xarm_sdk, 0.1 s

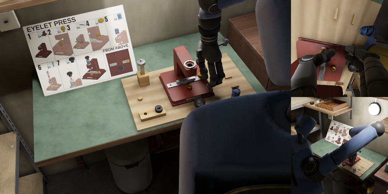R 624 92 72, -8 -4 -100, -86 -50 9, 28, tips 0 -23 175, 15 27 178, -15 28 178. Base. Camera -296 183 932, 68 13 -72, 9 -99 -9
arm.set_servo_cartesian([623.5, 91.7, 71.7, 175.0, 0.1, -60.0])
arm.set_gripper_position(155)
arm.move_thumb(0.0, -23.0, 174.6)
arm.move_index(15.2, 27.1, 177.8)
arm.move_middle(-15.2, 27.6, 178.5)
base.move(0.0, 0.0, 0.0)

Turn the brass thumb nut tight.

arm.set_servo_cartesian([619.1, 112.3, 71.7, 174.8, 0.2, -59.6])
arm.set_gripper_position(171)
arm.move_thumb(0.0, -26.1, 176.2)
arm.move_index(15.2, 27.1, 177.7)
arm.move_middle(-15.2, 27.5, 178.6)
